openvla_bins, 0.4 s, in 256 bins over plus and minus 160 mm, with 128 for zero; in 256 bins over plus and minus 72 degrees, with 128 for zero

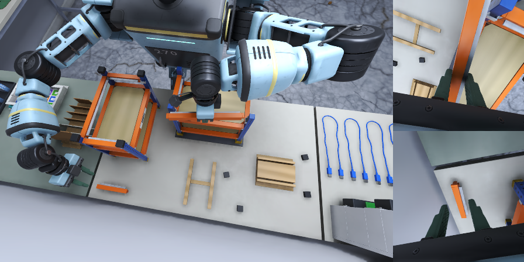R -444 196 730, 29 55 78, 17 -83 53, 38. L 29 -53 608, 4 34 94, 1 -94 34, 25. Base. Camera 834, -5 -34 -94

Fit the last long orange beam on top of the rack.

136 143 150 128 128 128 88 129 129 132 128 128 128 0 128 128 128
